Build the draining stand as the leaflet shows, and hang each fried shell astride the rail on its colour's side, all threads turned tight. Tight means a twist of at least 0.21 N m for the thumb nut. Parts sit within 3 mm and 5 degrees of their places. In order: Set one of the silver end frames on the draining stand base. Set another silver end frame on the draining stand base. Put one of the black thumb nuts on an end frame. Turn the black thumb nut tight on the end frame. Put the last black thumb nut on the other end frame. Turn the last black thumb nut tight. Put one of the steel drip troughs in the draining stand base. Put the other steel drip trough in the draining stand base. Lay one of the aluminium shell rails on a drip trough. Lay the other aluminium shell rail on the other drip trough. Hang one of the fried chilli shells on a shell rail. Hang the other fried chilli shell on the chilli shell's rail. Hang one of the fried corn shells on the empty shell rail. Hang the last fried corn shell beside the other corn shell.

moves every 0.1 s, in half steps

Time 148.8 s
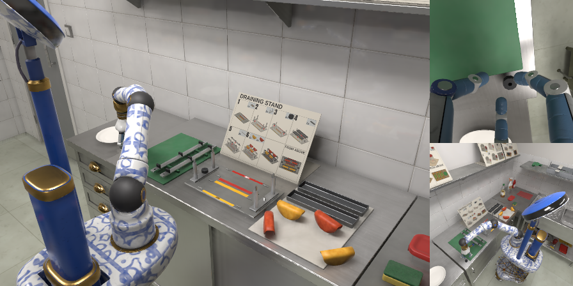C528 R391712642499600499401499485042t500471647i525515647m475514646e428631570

R453524521501456498500
R466522514501478498500
R481516508
R495508503502500501500
hold
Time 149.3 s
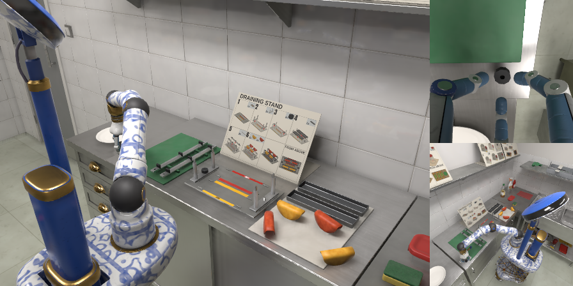C528 R385717645500600500405500470042t500471647i525515647m475514646e422638574

hold
hold
R498516499
R498532499
R497540500e505518509
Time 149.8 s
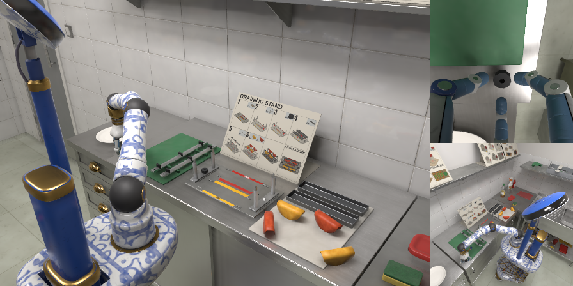C528 R385721645500600500404500470042t500471647i525515647m475514646e423639575

R500536500e507518508
R500520500
R501508498
hold
hold
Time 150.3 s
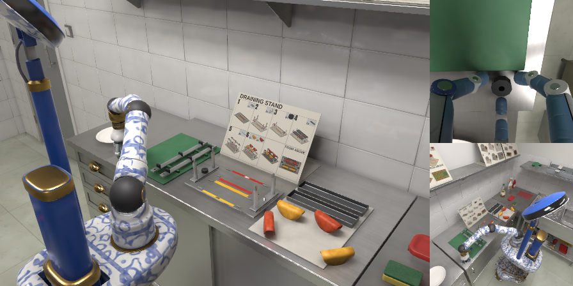C528 R385725645499600500405499470042t500471647i525515647m475514646e423641576

Rt500503500i497498500m502499500
Rt500505500i496497500m504498500
Rt500505500i495497500
Rt500505500i495497500m504498500
Rt500505500i495497500m504498500
Rt500505500i495497500m504498500
